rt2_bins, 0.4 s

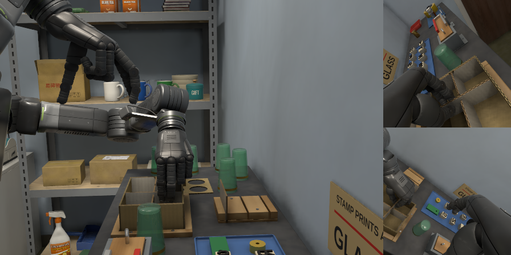R 411 -151 277, 0 0 -100, 100 0 0, 96, tips 15 -12 123, 23 106 124, 6 106 125, -10 40 66, -21 39 60. L 513 -26 58, -1 -8 -100, -7 99 -7, 0, tips 15 -40 124, 24 -52 126, 6 -54 125, -10 -42 56, -22 -42 51. Base. Camera 552 -802 328, 2 99 -16, 100 -3 -2

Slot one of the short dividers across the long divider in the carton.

0 128 128 128 128 128 128 0 128 128 128 128 128 128 128 128 128 128 128 128 128 128 128 128 128 126 128 128 128 254 127 134 130 129 124 130 128 125 129 128 128 128 128 128 128 128 128 128
